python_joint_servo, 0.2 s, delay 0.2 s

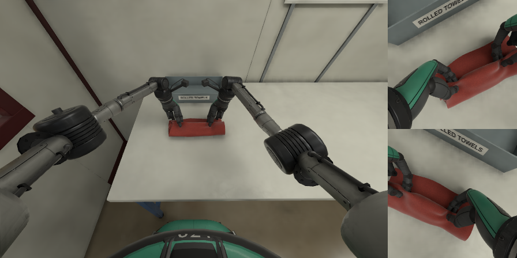R joints 59 5 -33 42 42 -87 25, 572 -82 830, -59 27 -76, 79 2 -61, 6, tips 16 36 124, 23 56 125, 6 57 124, -10 43 56, -22 42 51. L joints 71 14 -74 42 80 -74 33, 571 68 829, -59 -27 -76, -79 3 61, 7, tips 16 -33 124, 23 -55 124, 7 -56 124, -10 -43 56, -21 -42 51. Torso joints 290. Base. Head 0 46. Camera 114 0 1340, 64 0 -77, 0 -100 0
right.servo_j([1.027, 0.095, -0.568, 0.738, 0.727, -1.514, 0.443])
right.gripper.move(0.006)
right.move_thumb(0.016, 0.036, 0.124)
right.move_index(0.023, 0.056, 0.125)
right.move_middle(0.006, 0.057, 0.124)
right.move_ring(-0.010, 0.043, 0.056)
right.move_little(-0.022, 0.042, 0.051)
left.servo_j([1.246, 0.237, -1.287, 0.737, 1.391, -1.292, 0.575])
left.gripper.move(0.007)
left.move_thumb(0.016, -0.033, 0.124)
left.move_index(0.023, -0.055, 0.124)
left.move_middle(0.007, -0.056, 0.124)
left.move_ring(-0.010, -0.043, 0.056)
left.move_little(-0.021, -0.042, 0.051)
torso.move(0.290)
base.move(0.000, 0.000, 0.000)
head.move(-0.001, 0.799)

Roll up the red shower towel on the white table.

right.servo_j([1.034, 0.090, -0.567, 0.717, 0.727, -1.503, 0.434])
right.gripper.move(0.001)
right.move_thumb(0.018, 0.059, 0.115)
right.move_index(0.022, 0.046, 0.121)
right.move_middle(0.006, 0.049, 0.120)
right.move_ring(-0.011, 0.042, 0.056)
left.servo_j([1.251, 0.211, -1.282, 0.683, 1.396, -1.293, 0.552])
left.gripper.move(0.000)
left.move_thumb(0.018, -0.057, 0.115)
left.move_index(0.022, -0.047, 0.121)
left.move_middle(0.006, -0.047, 0.120)
left.move_ring(-0.010, -0.042, 0.056)
